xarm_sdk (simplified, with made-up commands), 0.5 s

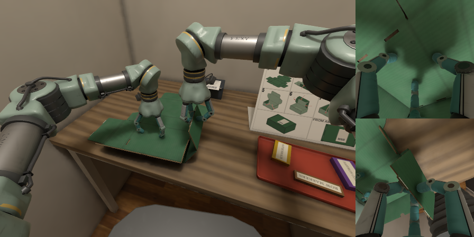R 509 15 925, 0 -7 -100, -92 -40 3, 2, tips 0 -7 132, 12 6 131, -6 3 131. L 561 183 817, -1 0 -100, 99 -17 -1, 81, tips 0 49 147, 42 -24 146, -42 -24 147. Base. Head 8 38. Camera 107 14 1251, 77 11 -62, 14 -99 0
right.set_servo_cartesian([508.7, 15.4, 925.0, 178.2, -3.4, -66.6])
right.set_gripper_position(12)
right.move_thumb(0.0, -7.2, 131.8)
right.move_index(11.7, 6.4, 130.9)
right.move_middle(-6.0, 2.7, 131.3)
left.set_servo_cartesian([560.7, 182.7, 817.3, -179.6, 0.0, 80.2])
left.set_gripper_position(485)
left.move_thumb(0.0, 49.0, 146.7)
left.move_index(41.6, -24.4, 146.4)
left.move_middle(-42.2, -24.0, 146.5)
base.move(0.0, 0.0, 0.0)
head.move(8.3, 38.5)

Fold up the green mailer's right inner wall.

right.set_servo_cartesian([505.2, -26.2, 907.8, 181.1, 1.7, -66.6])
right.set_gripper_position(123)
right.move_thumb(0.0, -19.9, 133.5)
right.move_index(16.5, 9.3, 133.0)
right.move_middle(-17.1, 10.3, 132.9)
left.set_servo_cartesian([560.3, 182.4, 801.2, -180.2, 0.0, 79.7])
left.set_gripper_position(513)
left.move_thumb(0.0, 49.2, 146.8)
left.move_index(39.8, -18.5, 147.0)
left.move_middle(-50.5, -30.2, 147.7)
base.move(0.0, 0.2, 0.0)
head.move(8.4, 38.5)
